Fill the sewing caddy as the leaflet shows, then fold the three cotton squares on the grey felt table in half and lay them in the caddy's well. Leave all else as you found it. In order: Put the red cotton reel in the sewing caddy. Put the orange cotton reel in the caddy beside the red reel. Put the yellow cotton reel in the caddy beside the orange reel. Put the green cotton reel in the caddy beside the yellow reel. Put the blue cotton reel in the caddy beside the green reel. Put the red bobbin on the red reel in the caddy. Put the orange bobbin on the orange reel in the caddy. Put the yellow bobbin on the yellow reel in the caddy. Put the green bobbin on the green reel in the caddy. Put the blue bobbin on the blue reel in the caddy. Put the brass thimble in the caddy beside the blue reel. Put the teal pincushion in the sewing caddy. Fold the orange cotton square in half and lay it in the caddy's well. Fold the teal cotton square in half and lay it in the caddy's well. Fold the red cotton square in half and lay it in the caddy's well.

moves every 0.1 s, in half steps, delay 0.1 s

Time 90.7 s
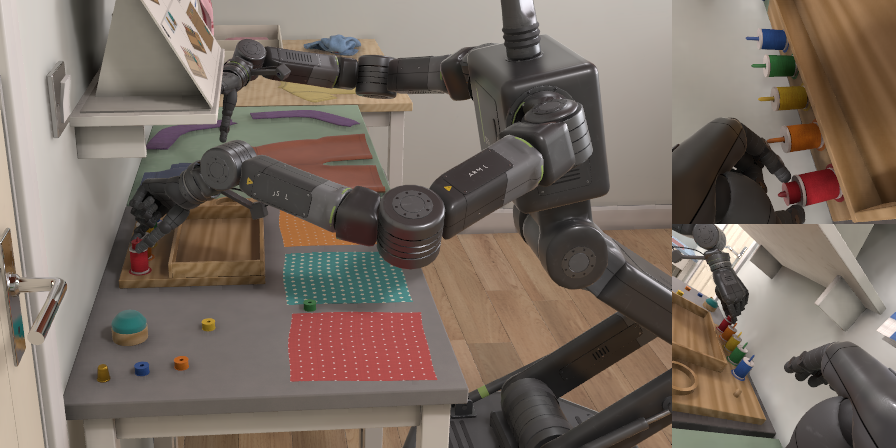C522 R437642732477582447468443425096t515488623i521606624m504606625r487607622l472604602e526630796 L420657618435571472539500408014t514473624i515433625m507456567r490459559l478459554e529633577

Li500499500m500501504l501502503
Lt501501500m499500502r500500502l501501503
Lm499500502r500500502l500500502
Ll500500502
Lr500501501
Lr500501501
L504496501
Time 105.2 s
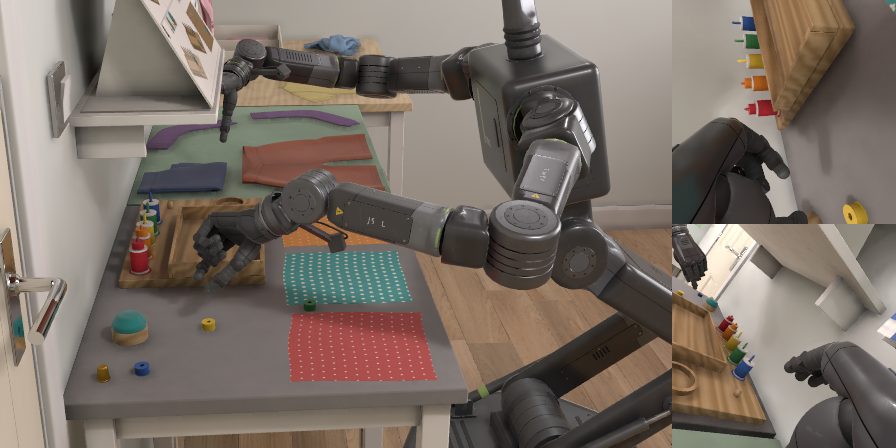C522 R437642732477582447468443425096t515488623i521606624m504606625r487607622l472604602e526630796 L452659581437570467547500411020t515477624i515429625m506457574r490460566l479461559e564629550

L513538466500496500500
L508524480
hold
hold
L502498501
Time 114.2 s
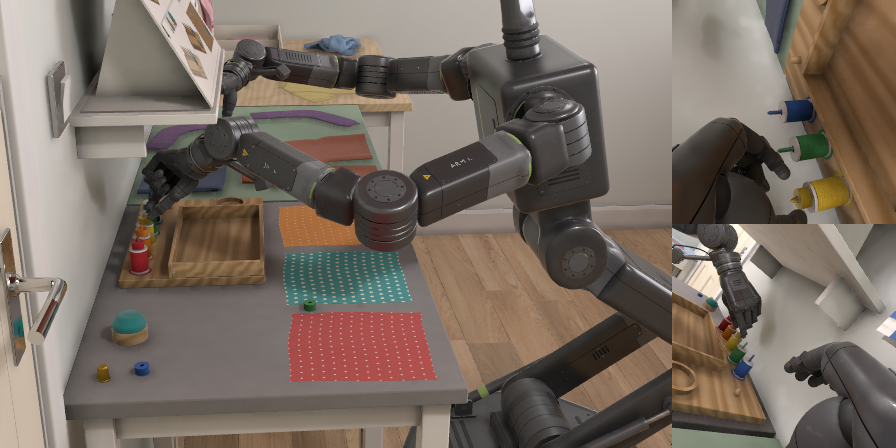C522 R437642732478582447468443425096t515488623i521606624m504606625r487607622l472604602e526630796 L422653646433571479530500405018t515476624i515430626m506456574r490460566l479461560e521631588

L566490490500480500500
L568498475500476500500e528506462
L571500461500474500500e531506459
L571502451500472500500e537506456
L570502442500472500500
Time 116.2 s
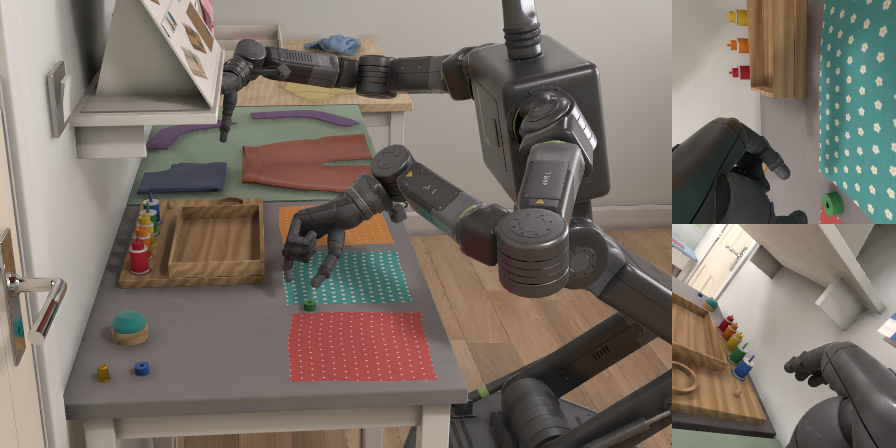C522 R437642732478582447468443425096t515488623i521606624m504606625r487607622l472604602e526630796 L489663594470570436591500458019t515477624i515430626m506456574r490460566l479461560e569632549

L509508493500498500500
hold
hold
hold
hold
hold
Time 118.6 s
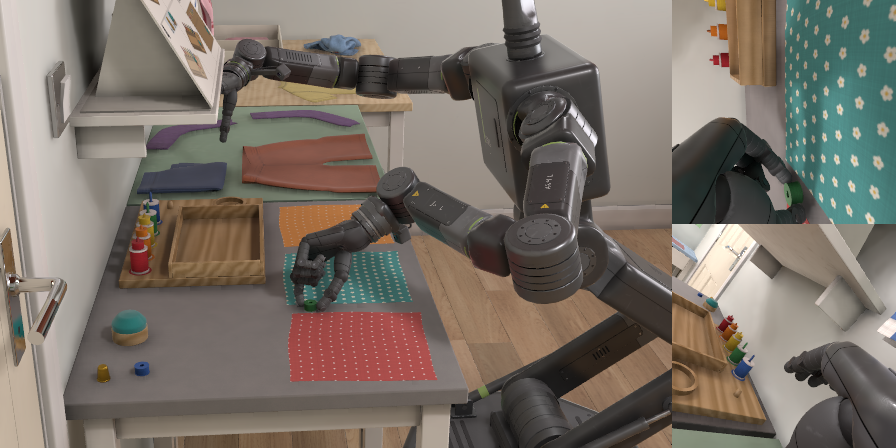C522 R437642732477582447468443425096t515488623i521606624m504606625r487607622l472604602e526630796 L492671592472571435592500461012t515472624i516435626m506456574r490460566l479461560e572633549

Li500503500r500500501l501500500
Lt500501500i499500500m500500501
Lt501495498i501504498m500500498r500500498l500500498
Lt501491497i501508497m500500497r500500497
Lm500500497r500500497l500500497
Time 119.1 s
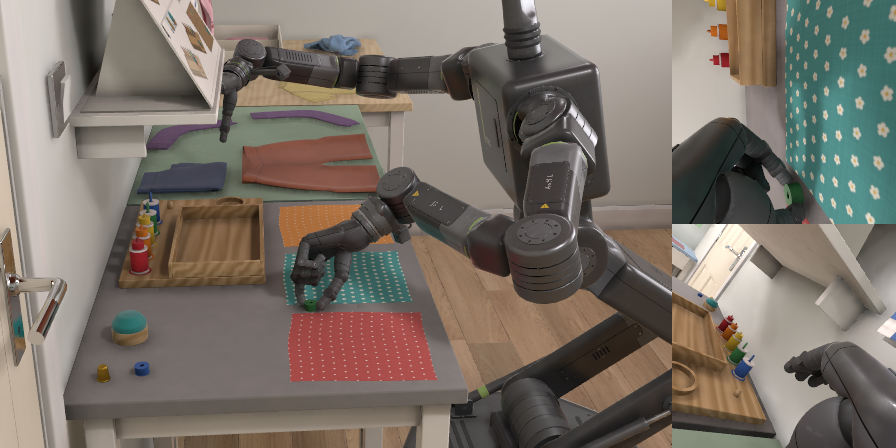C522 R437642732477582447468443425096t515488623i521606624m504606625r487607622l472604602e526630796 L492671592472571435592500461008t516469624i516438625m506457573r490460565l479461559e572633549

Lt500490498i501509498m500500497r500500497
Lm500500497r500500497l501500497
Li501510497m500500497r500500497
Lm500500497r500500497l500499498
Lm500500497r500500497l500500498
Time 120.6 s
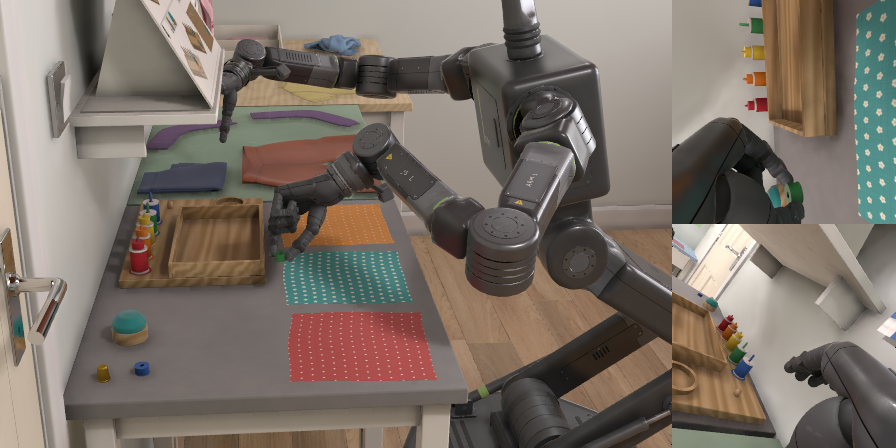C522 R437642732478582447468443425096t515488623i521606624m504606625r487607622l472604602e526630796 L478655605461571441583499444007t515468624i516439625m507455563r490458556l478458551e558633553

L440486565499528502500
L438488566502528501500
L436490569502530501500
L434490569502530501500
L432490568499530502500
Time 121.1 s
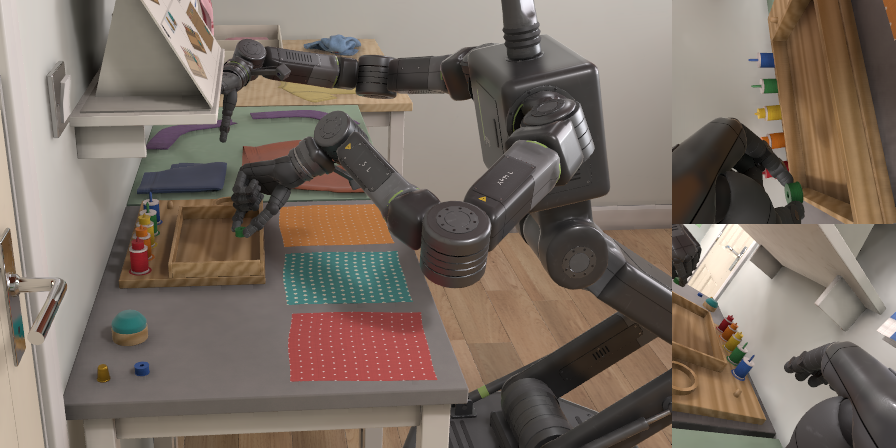C522 R437642732477582447468443425096t515488623i521606624m504606625r487607622l472604602e526630796 L461652623448571453567499425007t515468624i516439625m507455563r490457556l478458551e543634563

L431492567501528503500
L431494567502528501500
L429494565502528501500
L428494562500530500500
L428496558499530502500
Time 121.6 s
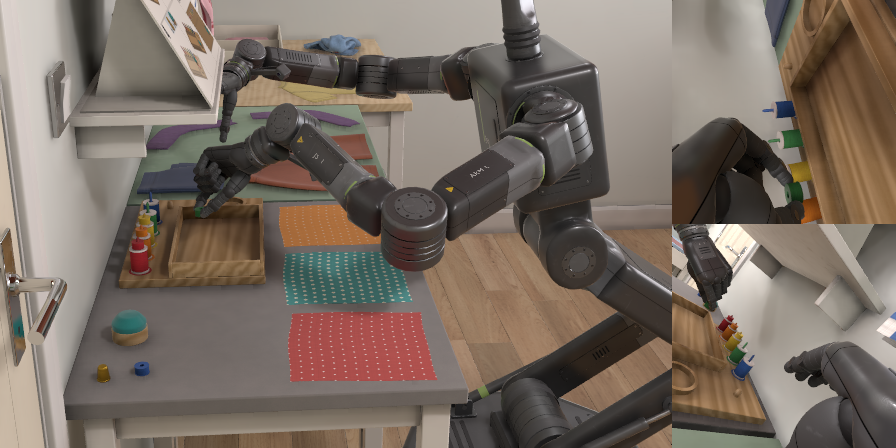C522 R437642732477582447468443425096t515488623i521606624m504606625r487607622l472604602e526630796 L442651642438571468546499411007t515468624i516439625m507455563r490457556l478458551e530634575

L427498555501530503500
L426500551502522501500
L429500543e461482566
L441500535
L456500524
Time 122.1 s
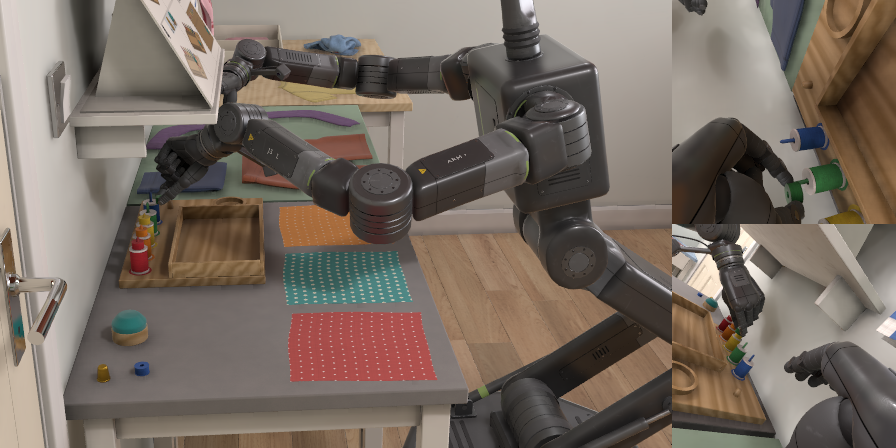C522 R437642732477582447468443425096t515488623i521606624m504606625r487607622l472604602e526630796 L423651656433572479529499404007t515468624i516439625m507455563r490457556l478458551e519630592

L473502513
L488500502
hold
L503496497
hold
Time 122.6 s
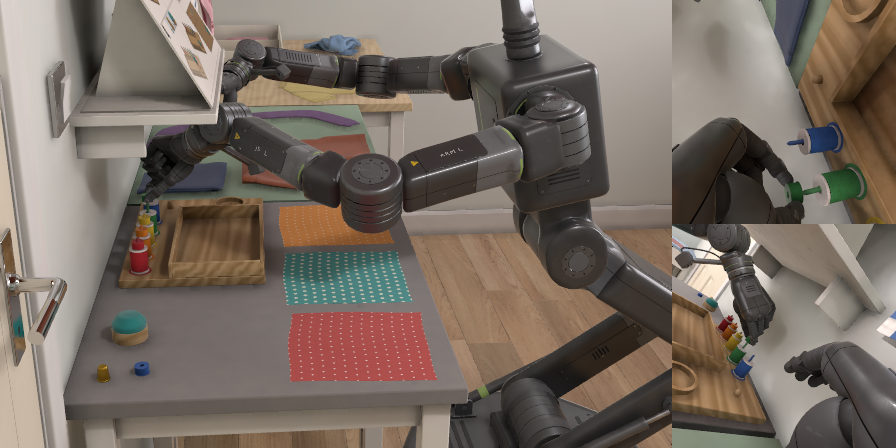C522 R437642732478582447468443425096t515488623i521606624m504606625r487607622l472604602e526630796 L417651659433571479529500404007t515468624i516439625m507455563r490457556l478458551e515629599

L503498499
L501500496
L500502496
L501506496
L503508499
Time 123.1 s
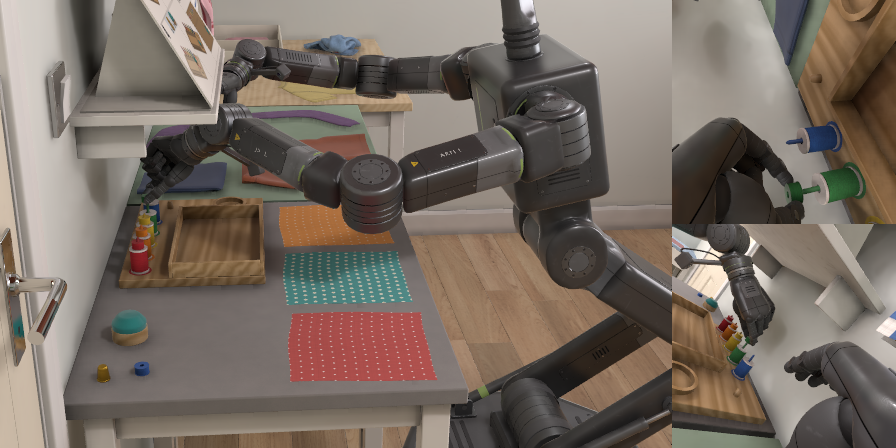C522 R437642732477582447468443425096t515488623i521606624m504606625r487607622l472604602e526630796 L417652658433571479529500404007t515468624i516439625m507455563r490457556l478458551e515629599

L503510499
L501510496
L503508497
L503506499
L503508499
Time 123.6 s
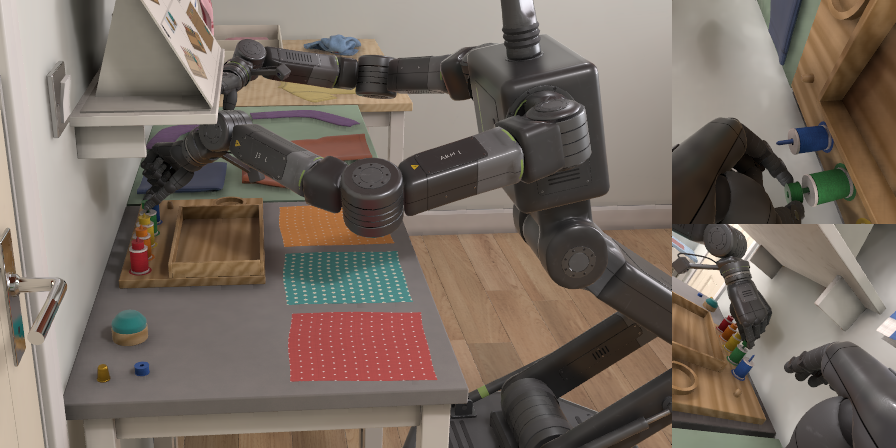C522 R437642732478582447468443425096t515488623i521606624m504606625r487607622l472604602e526630796 L417655658433571479529500404007t515468624i516439625m507455563r490457556l478458551e516630598

L503508499
L503506499
L503504499
hold
hold
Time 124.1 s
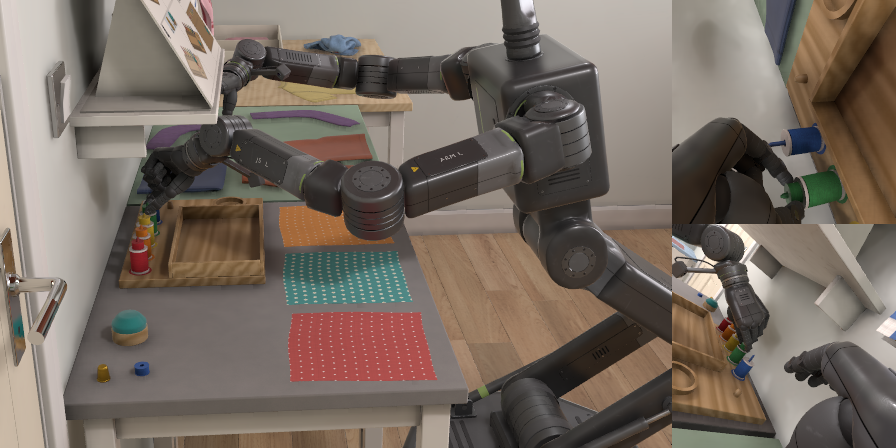C522 R437642732478582447468443425096t515488623i521606624m504606625r487607622l472604602e526630796 L417657659433571479529500404007t515468624i516439625m507455563r490457556l478458551e516632599

hold
hold
hold
L501500496
hold
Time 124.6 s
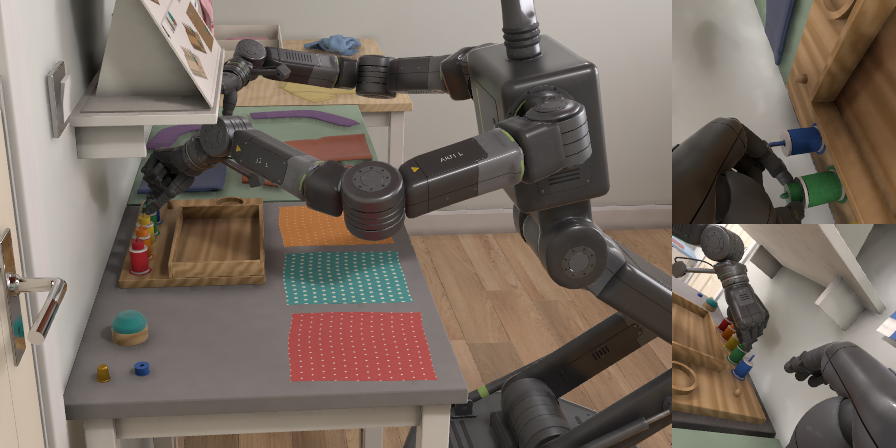C522 R437642732478582447468443425096t515488623i521606624m504606625r487607622l472604602e526630796 L417657658433571479529500404007t515468624i516439625m507455563r490457556l478458551e516632599

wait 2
Lt501495499i500505499
Lt500501500i500501500
Li500499500
Lt500502500i500499500
Lt500502500i500498500
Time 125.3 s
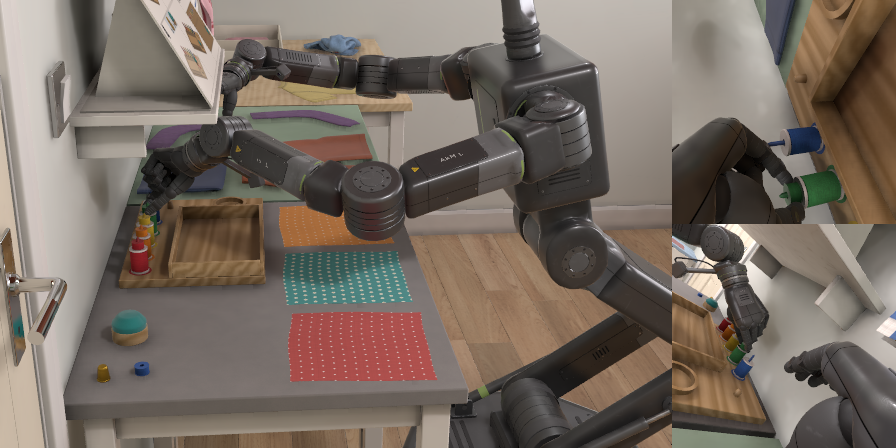C522 R437642732478582447468443425096t515488623i521606624m504606625r487607622l472604602e526630796 L417657658433571479529500404009t515470624i516437625m507455563r490457556l478458551e516632598

Lt500503500i500497500
Lt500505500i500494500m500501504r500502504l500501503
Li500493500m500502507r500501504
Li500496500m500501509r500502507l501502506
hold
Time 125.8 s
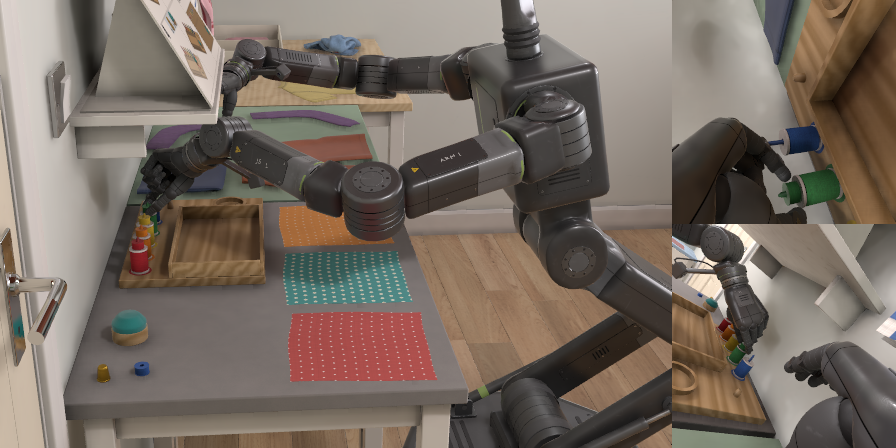C522 R437642732477582447468443425096t515488623i521606624m504606625r487607622l472604602e526630796 L417657658433571479529500404017t515475624i516431625m507457566r490458559l478459553e516632598

Lm500499504r500500503l500500503
Li499501500r500500502l500500502
Lm500500502r500500502
Li500501500
Lr500500501l500500501
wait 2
L503496499
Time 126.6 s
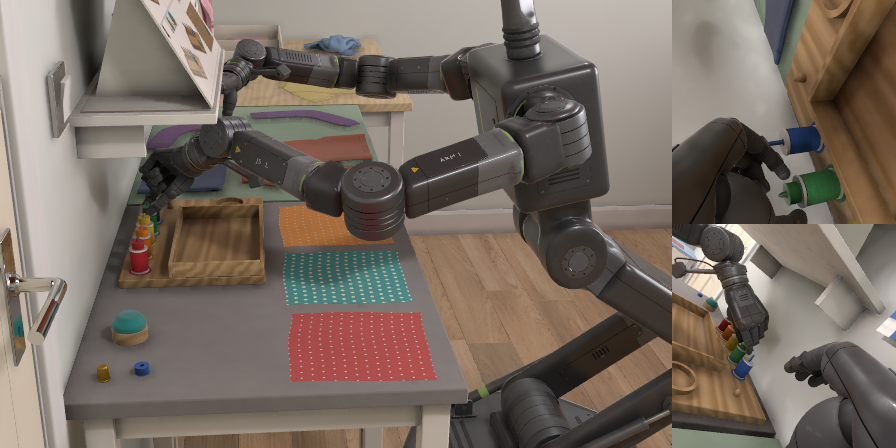C522 R437642732478582447468443425096t515488623i521606624m504606625r487607622l472604602e526630796 L417657658433571479529500404018t515476624i515430625m507457574r490459566l478461559e516632598

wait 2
L519480505
L537466510
L546460509
L544468502500498500500t500501500
L537478482500494500500
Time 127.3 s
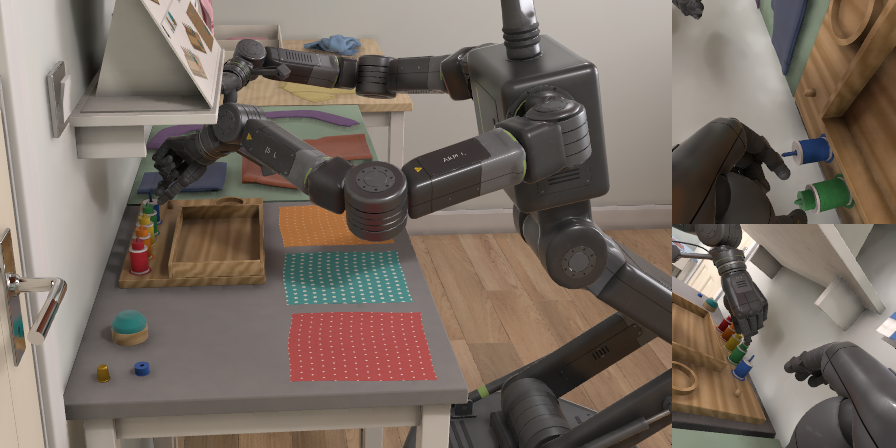C522 R437642732477582447468443425096t515488623i521606624m504606625r487607622l472604602e526630796 L424651660433571479529500404018t515476624i515430625m507457574r490459566l478461560e517631595

L530488462500492500500
L526494439500492500500
L526494422500492500500i499499500e532498442
L525494404502492501500e541496434
L524494395502492501500
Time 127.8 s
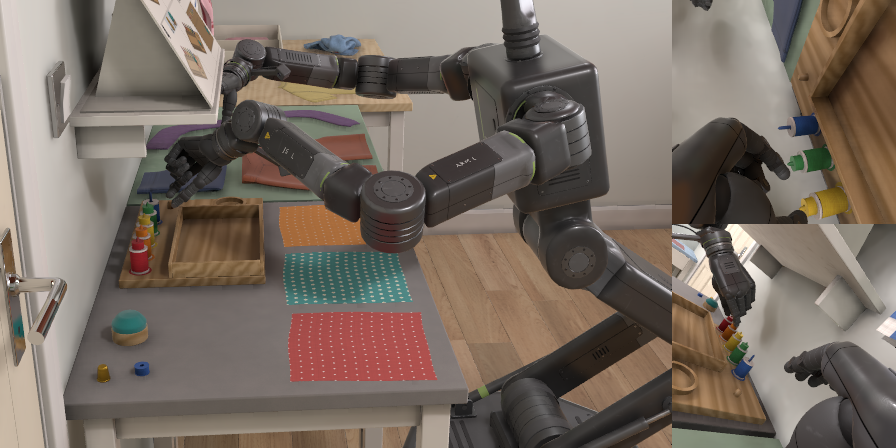C522 R437642732478582447468443425096t515488623i521606624m504606625r487607622l472604602e526630796 L431649646434571475536500407019t515477624i515430625m507457574r490459566l478461560e523631584

L522496388500492500500
L520500388498492499500
L518498389500490500500
L516498394500490500500
L513498402500492500500
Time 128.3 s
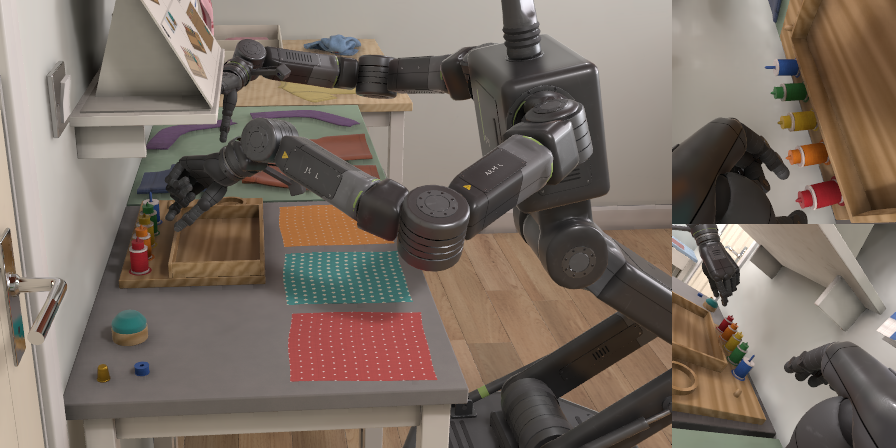C522 R437642732478582447468443425096t515488623i521606624m504606625r487607622l472604602e526630796 L436649618436570470543500410019t515477624i515429625m507457574r490459566l478461560e536630568

L509498407500492500500
L507500410500490500500
L507502410500490500500e532490474
L508502409500490500500
L506504408500490500500
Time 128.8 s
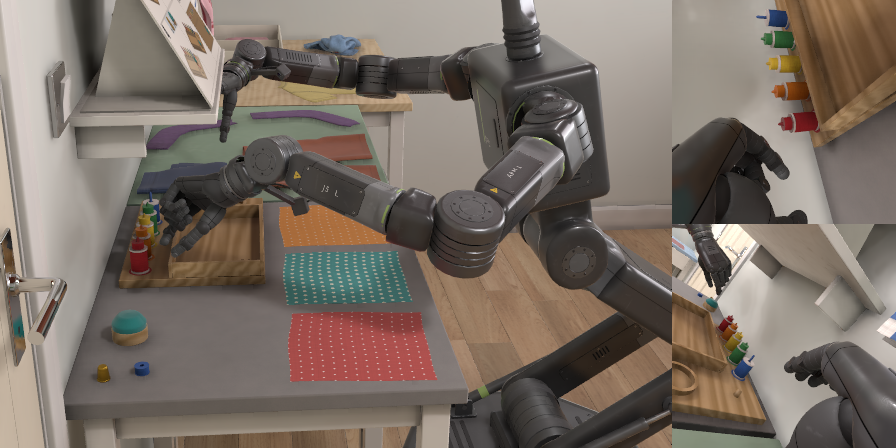C522 R437642732478582447468443425096t515488623i521606624m504606625r487607622l472604602e526630796 L438649594439571465550500413019t515477624i515429625m507457574r490459566l478461560e546629559

L505506410500492500500
L505508410500492500500
L504508413500490500500
L503510415500490500500
L502512419500490500500
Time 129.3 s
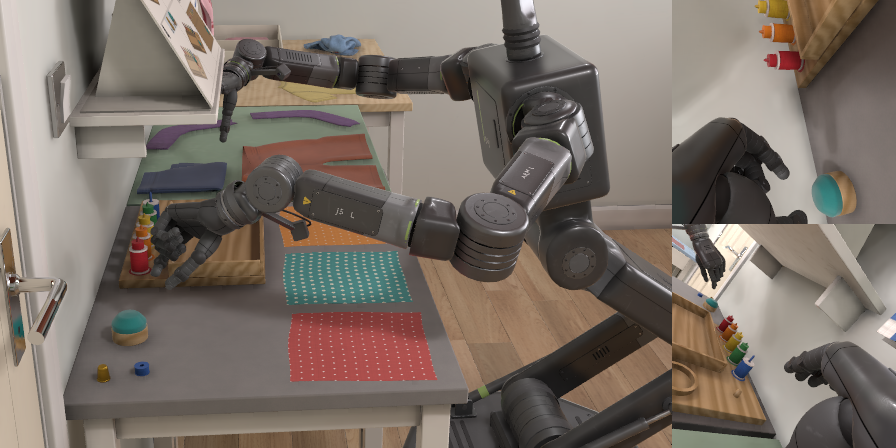C522 R437642732477582447468443425096t515488623i521606624m504606625r487607622l472604602e526631796 L439651570442571460557501418019t515477624i515429625m507457574r490459566l478461560e553628555

L501514421500492500500
L497522426500492500500
L492532432
L489542442498496499500e485508511
L486544449497496501500
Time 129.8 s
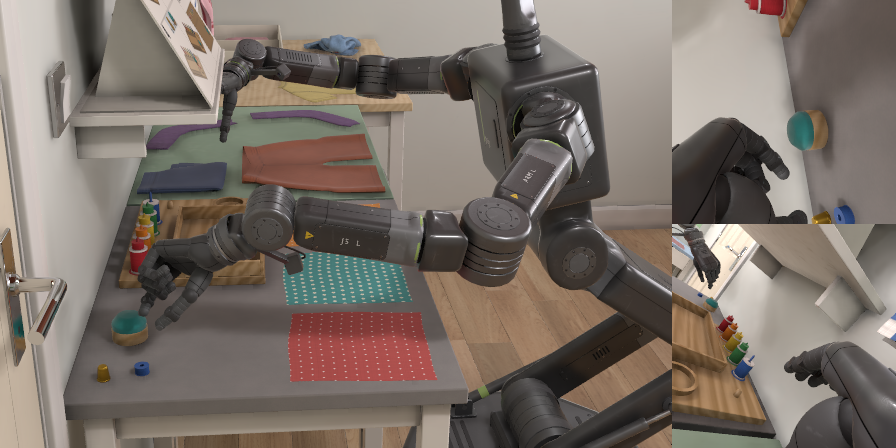C522 R437642732477582447468443425096t515488623i521606624m504606625r487607622l472604602e526631796 L437658551444571457562501421019t515477624i515429625m507457574r490459566l478461560e554630554

L487538463499496502500
L491532475
L494514487500498500500
L500502496
hold
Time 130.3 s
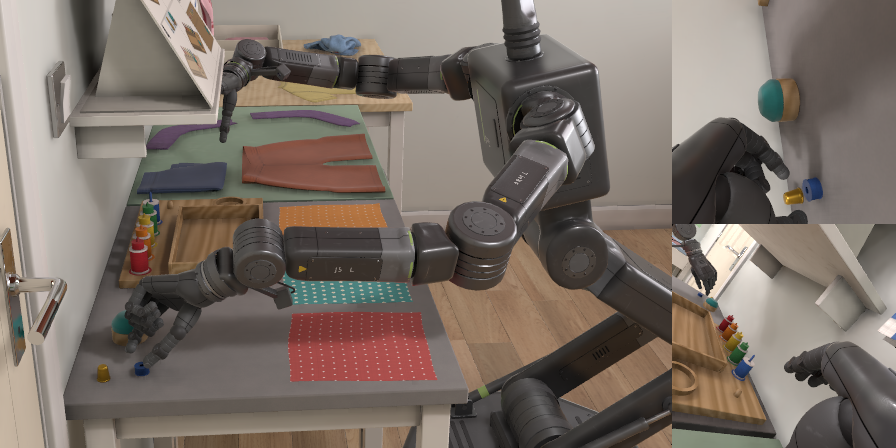C522 R437642732478582447468443425096t515488623i521606624m504606625r487607622l472604602e526630796 L434666543445571455564501423019t515477624i515429625m507457574r490459566l478461560e550632557

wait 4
L501496503
hold
hold
hold
L501502503
L503510503
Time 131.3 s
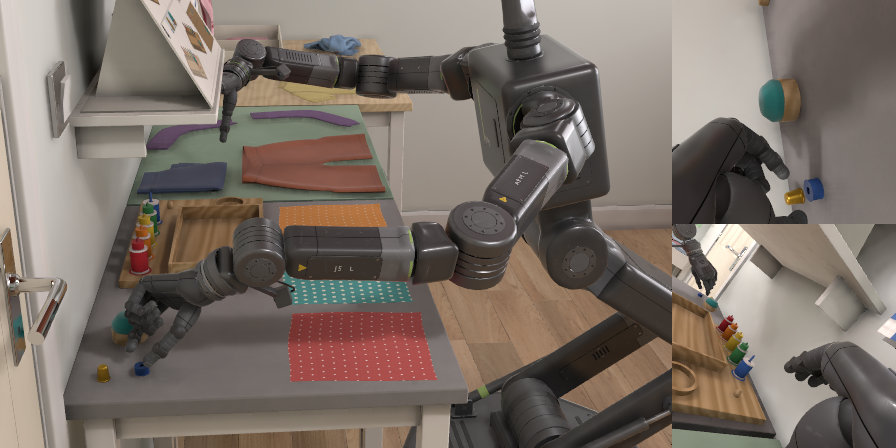C522 R437642732477582447468443425096t515488623i521606624m504606625r487607622l472604602e526630796 L434666543445571455564500423019t515477624i515429625m507457574r490459566l478461560e550632557

L504518501
L504520500
L504518500498500499500
L504512501
hold
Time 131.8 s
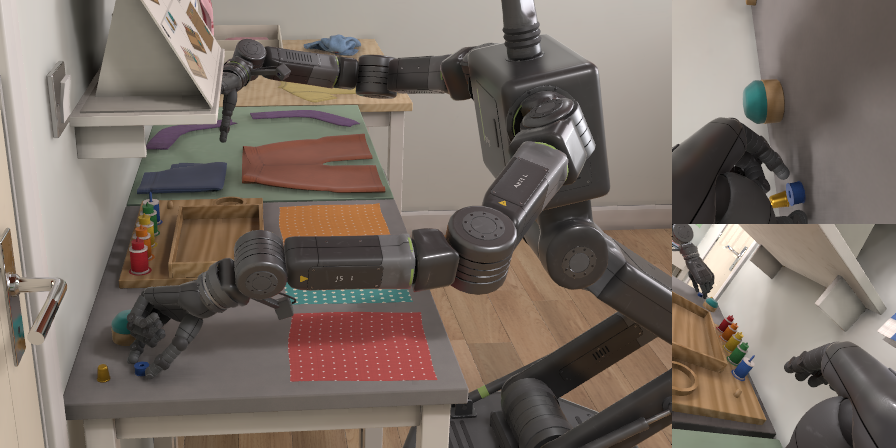C522 R437642732478582447468443425096t515488623i521606624m504606625r487607622l472604602e526630796 L435671543446571455564500423019t515477624i515429625m507457574r490459566l478461560e551634558

hold
hold
Lt500495500i500506500
Lt500490500i501511500
Lt501497500i501504499
Lt501494499i501507498m500500497r500500498l501500498
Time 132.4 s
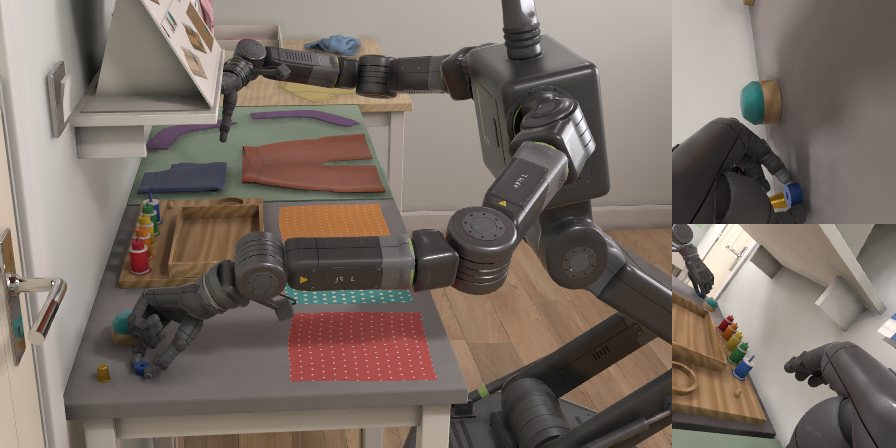C522 R437642732477582447468443425096t515488623i521606624m504606625r487607622l472604602e526630796 L435671543446571455564500423010t515470624i515436626m507457574r490459566l478461560e551634558

Lt501495499r500500497
Lm500500497l501500497
Lm500500497r500500497
Lm500500497r500500497l500500498
Lm500500497l500499498
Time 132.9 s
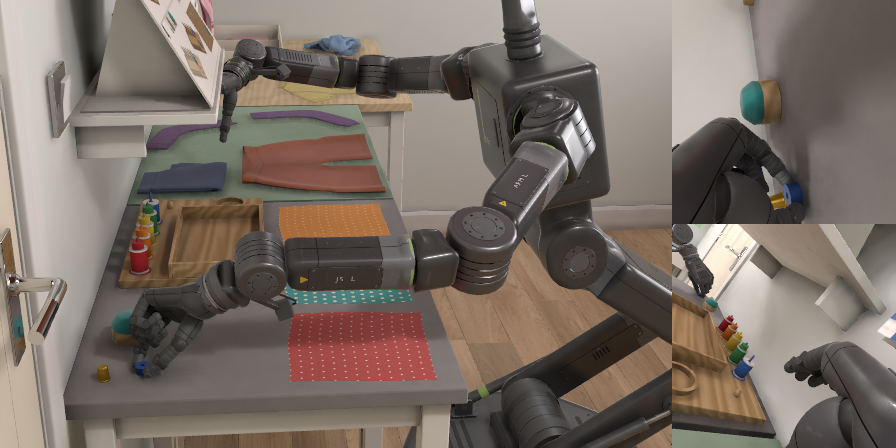C522 R437642732477582447468443425096t515488623i521606624m504606625r487607622l472604602e526630796 L435671543446571455564500423008t515470624i515438625m507456570r490459562l479461556e551634558

L502494501r500499498
L502476501
L503456503
L510436523501502503500
L518430546501506503500
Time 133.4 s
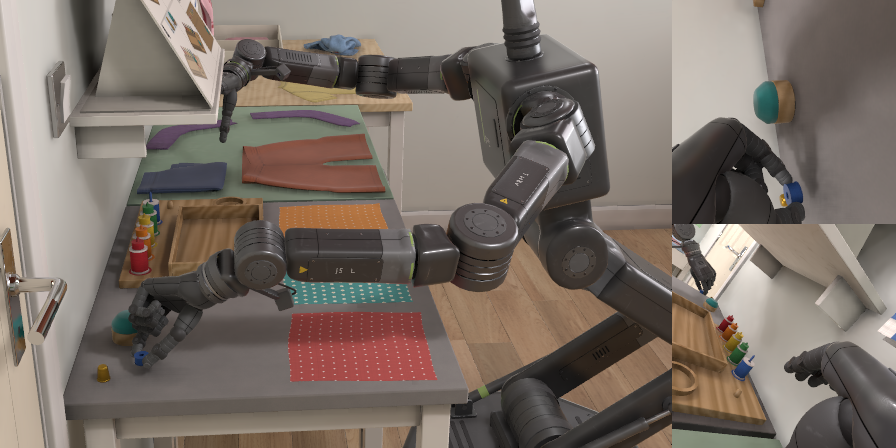C522 R437642732478582447468443425096t515488623i521606624m504606625r487607622l472604602e526630796 L435666544446571455564500423008t515470624i515438625m507456568r490459560l479460554e551633557

L520438568500508500500
L518456580500508500500e511482489
L511472588500508500500t500496499m499499499l500500499e504488495
L505478586500508500500
L502482589500510500500
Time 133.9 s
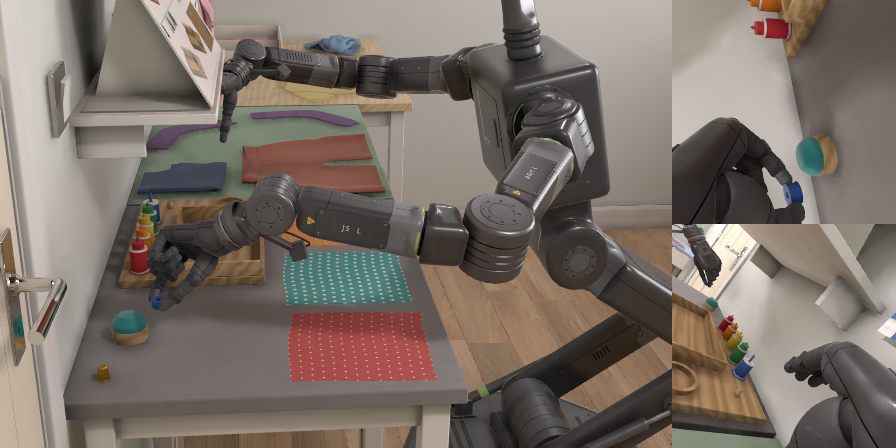C522 R437642732478582447468443425096t515488623i521606624m504606625r487607622l472604602e526630796 L439654563442570458559500419008t515470624i515438625m506456567r490459559l479460554e555628554

L502484593500510500500
L501486595500510500500
L501486597502510501500
L498488598502510501500
L497490600500508500500e463500524
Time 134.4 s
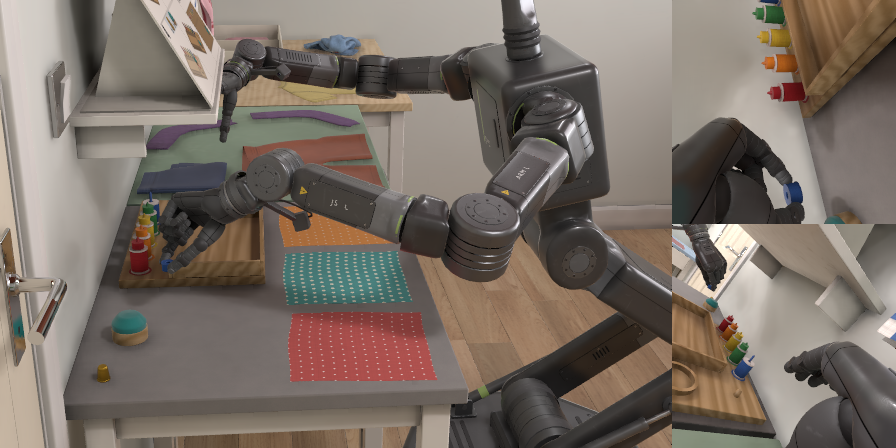C522 R437642732478582447468443425096t515488623i521606624m504606625r487607622l472604602e526630796 L438651587439570464551501414008t515469624i515438625m506456567r490459559l479460554e551629556

L495492599500508500500e459500527
L495492599500508500500e458502531
L496496597500510500500
L494496597500510500500
L492498596500508500500
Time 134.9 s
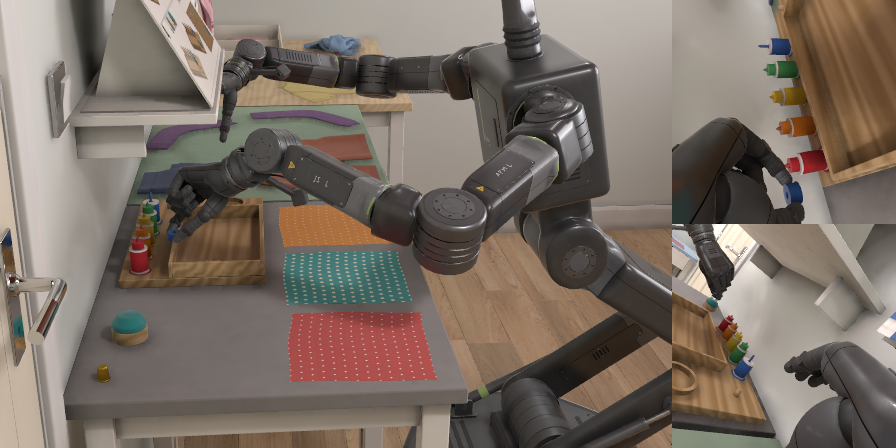C522 R437642732477582447468443425096t515488623i521606624m504606625r487607622l472604602e526630796 L437650613436570468545500410008t515469624i515438625m506456567r490459559l479460554e541629563

L491498600500508500500
L489498599500508500500
L486496600502508501500
L485496599502508501500
L483498597500510500500e452496561
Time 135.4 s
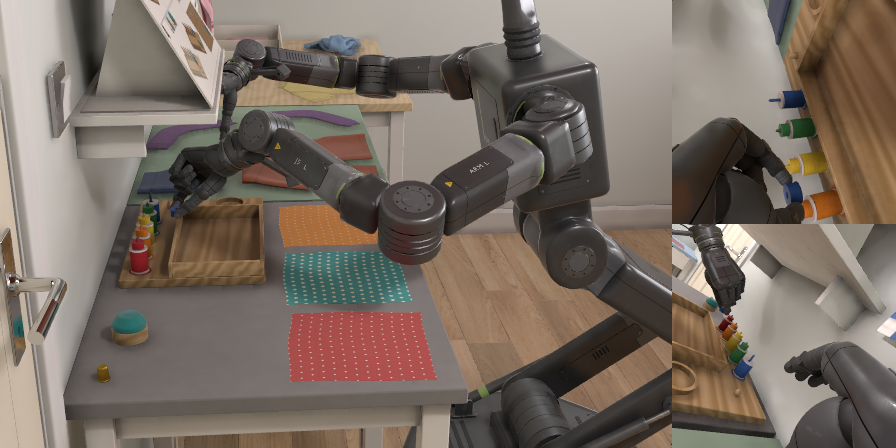C522 R437642732478582447468443425096t515488623i521606624m504606625r487607622l472604602e526630796 L434650639434571473538500408008t515469624i515438625m506456567r490459559l479460554e529631576

L481498593499510502500e455492564
L478498588499508502500
L477498581500508500500
L476498572500508500500
L465498557t501495499i501505499
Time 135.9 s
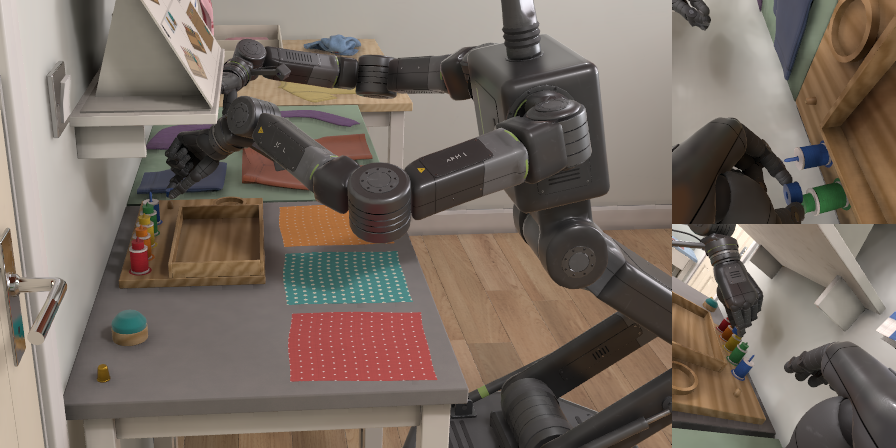C522 R437642732477582447468443425096t515488623i521606624m504606625r487607622l472604602e526630796 L427650663433571478531500405008t515469624i515438625m506456567r490459559l479460554e518630593

L453502544t501496499i501504500
L453502531502502501500
L462500520t501494499i500505499m500500499
L478498506i501507498m500500498r499499498l500499499
Lt501496499i500504499m500500499r499499499
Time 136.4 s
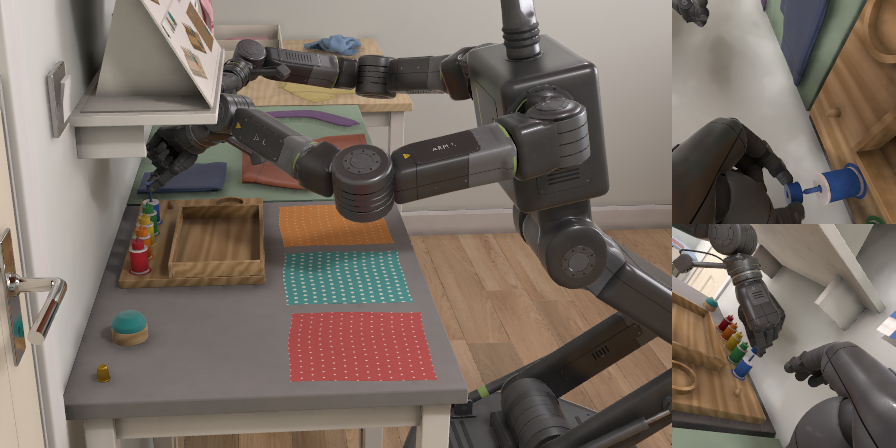C522 R437642732478582447468443425096t515488623i521606624m504606625r487607622l472604602e526630796 L417651672432571480529500404008t515469624i516438625m506456566r490459559l479460554e513628608

hold
Lm500500501r500500501l500501501
hold
hold
hold
L504498495
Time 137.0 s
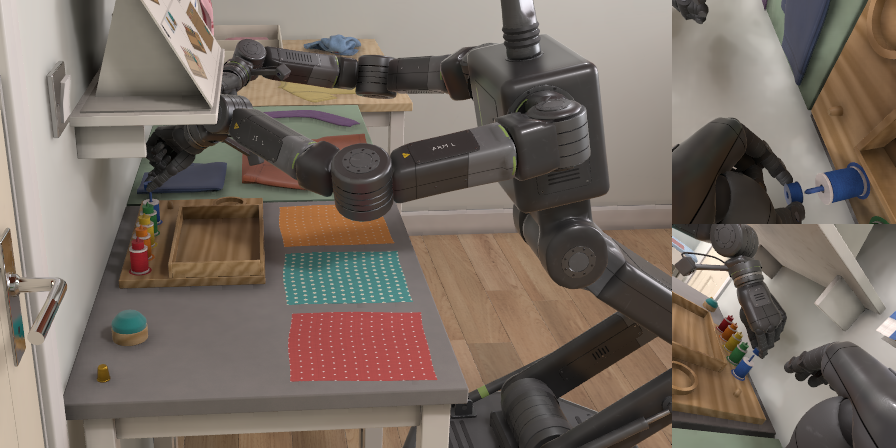C522 R437642732477582447468443425096t515488623i521606624m504606625r487607622l472604602e526630796 L416651672432571480529500404008t515469624i515438625m506456566r490458559l478460554e512628609

hold
hold
hold
L500498500
L500502500
L502504501
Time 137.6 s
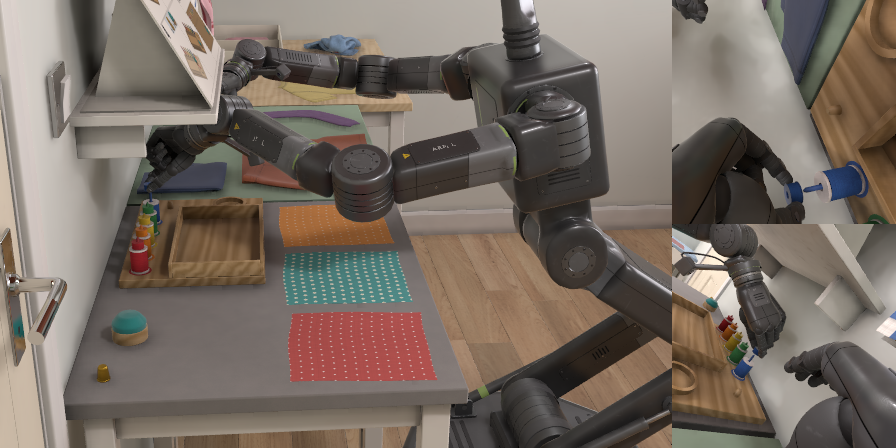C522 R437642732478582447468443425096t515488623i521606624m504606625r487607622l472604602e526630796 L416651672432571480529500404008t515469624i515438625m506456566r490458559l478460554e512628609

L503508499
L503508499
L503510497
L503508499
L501508498
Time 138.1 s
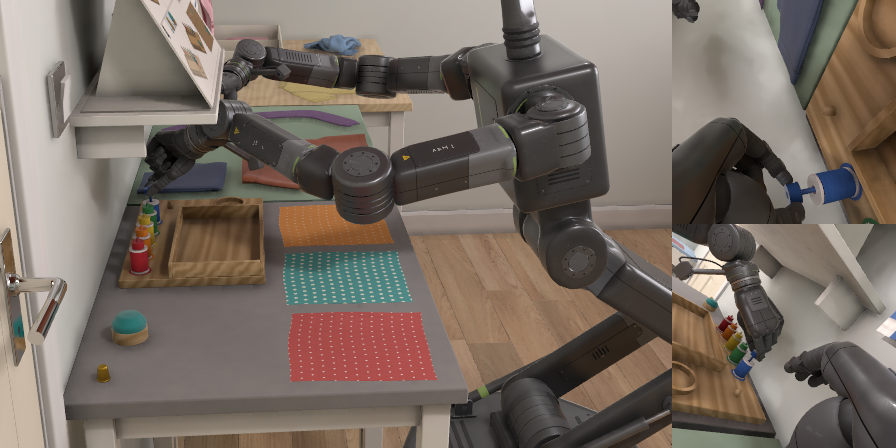C522 R437642732477582447468443425096t515488623i521606624m504606625r487607622l472604602e526630796 L416653672432571480529500404008t515469624i515438625m506456566r490458559l478460554e513629609

L501510498
L503512499
L503510499t500495499i501505499m500500501l501500500
L503506499
hold
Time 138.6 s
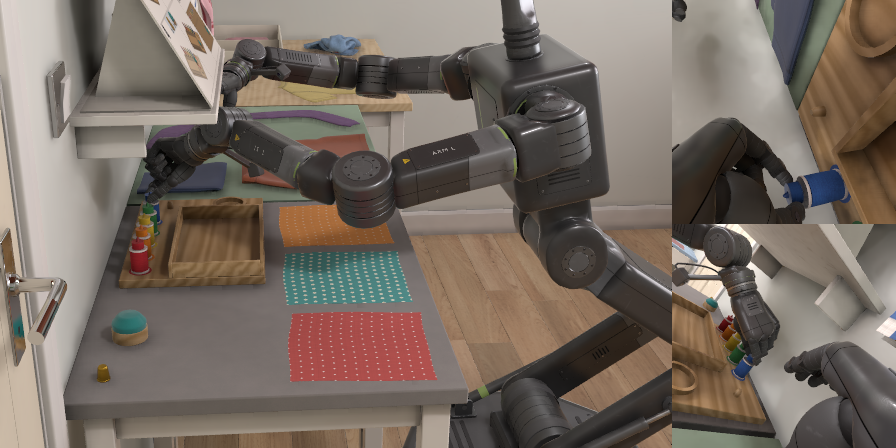C522 R437642732478582447468443425096t515488623i521606624m504606625r487607622l472604602e526630796 L416657672432571480529500404008t515469624i516438625m506456566r490458559l478460554e513631609

hold
Lt500496499i500503499
Lt500499500i500501500
Lt500501500i500499500
Lt500501500i500499500
Lt500502500i500498500
Lt500503500i500497500
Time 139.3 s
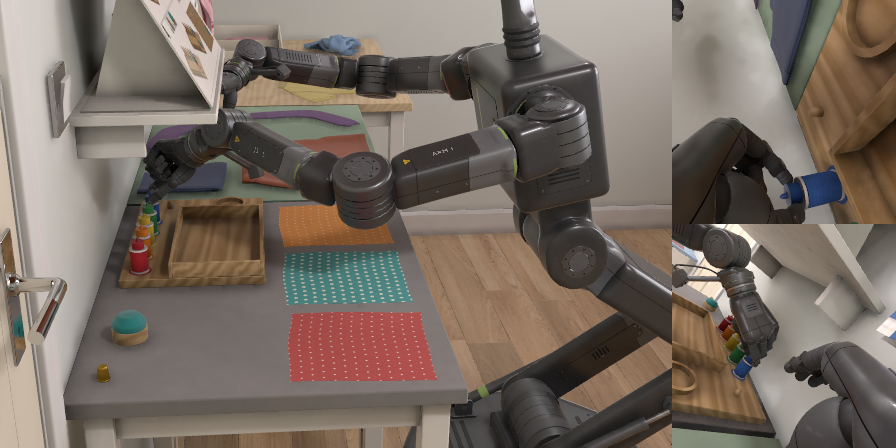C522 R437642732478582447468443425096t515488623i521606624m504606625r487607622l472604602e526630796 L416657672432571480529500404010t515471624i516437626m506456567r490458559l479460554e513631609

Lt501505500i500494500m500500501r500500501l500500501
Lt500504500m500500502r500500502l500501502
Li499496500m500500502l500501504
Lt500501500m500500502r500500502l501501504
Lm500500502r500500502
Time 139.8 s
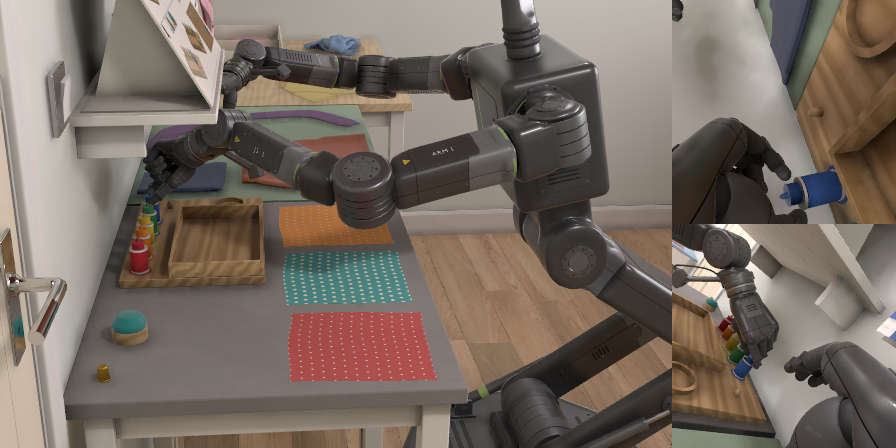C522 R437642732477582447468443425096t515488623i521606624m504606625r487607622l472604602e526630796 L416657672432571480529500404018t515476624i516431626m506456569r490458561l478461556e513631609

Lm500500502r500500502
Lm500500502r500500502l500500501
Lm500500502
Lm500500502r500501501
Lm500500502r500501501
L512488503
L527474508m500500502r500501501
L539462509499498502500
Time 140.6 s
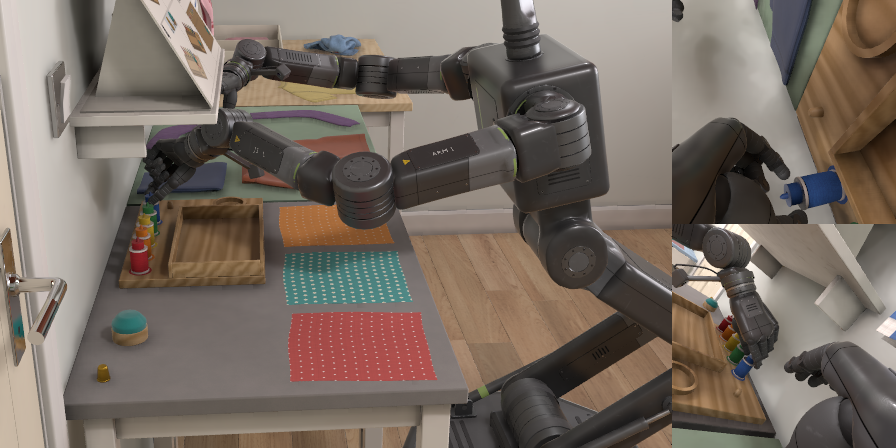C522 R437642732478582447468443425096t515488623i521606624m504606625r487607622l472604602e526630796 L417657672432571480529500404019t515476624i515430626m506456573r490459565l478461559e513631609

L545462507
L543472495500496500500r500500501
L533484476500492500500e508494469
L528492455500490500500
L526494435500492500500
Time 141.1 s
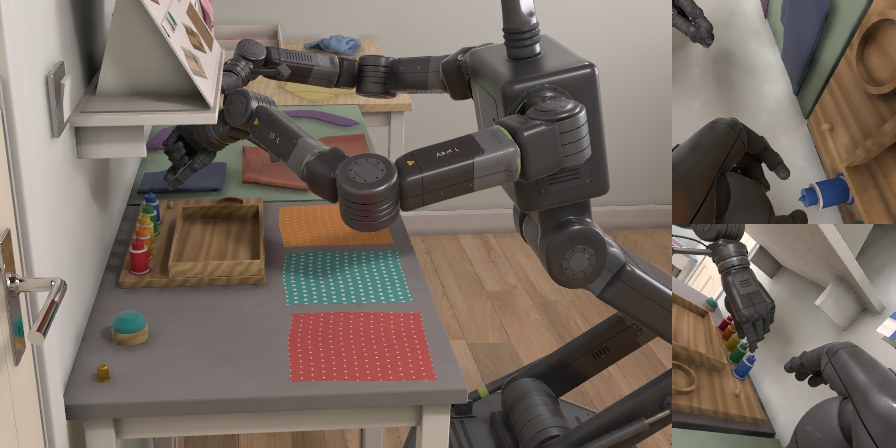C522 R437642732477582447468443425096t515488623i521606624m504606625r487607622l472604602e526630796 L426649672432570477532500405019t515476624i515430626m506456574r490460566l479461559e515630602

L525496420500492500500
L526496407500490500500
L526496396500490500500
L524494389500492500500
L520498388498492499500
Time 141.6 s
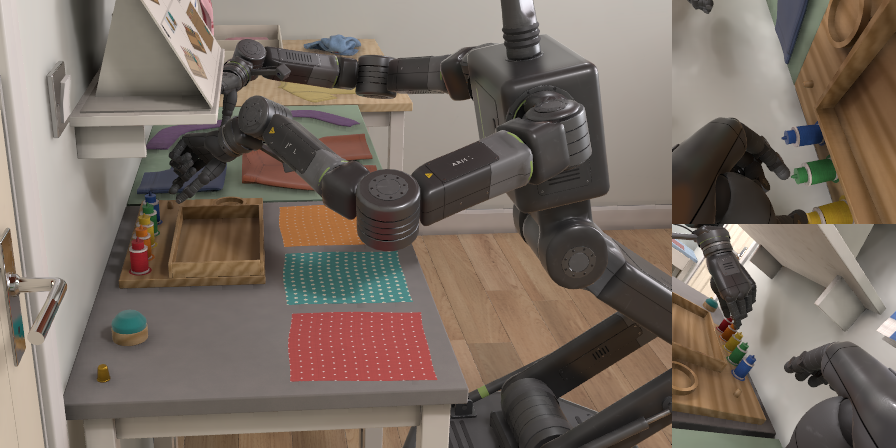C522 R437642732478582447468443425096t515488623i521606624m504606625r487607622l472604602e526630796 L432649651434570472540500408019t515476624i515430626m506456574r490460566l479461559e522631585

L519496385498490499500
L518496389500490500500e550490438
L516496394500490500500
L512498399500490500500i500501500
L509498407500488500500
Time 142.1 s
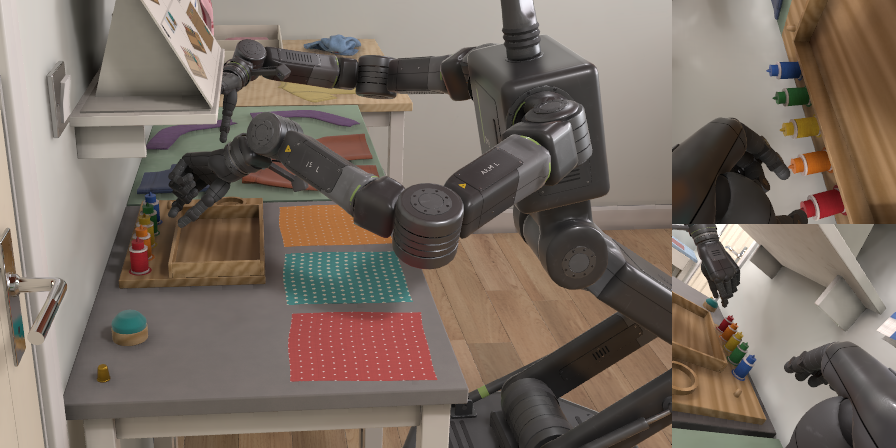C522 R437642732478582447468443425096t515488623i521606624m504606625r487607622l472604602e526631796 L437648622437569466547500412019t515476624i515430626m506456574r490460566l479461559e535630568

L506500408500486500500
L504500407499486502500
L503500405499486502500
L501500406498486499500
L498502407498486499500
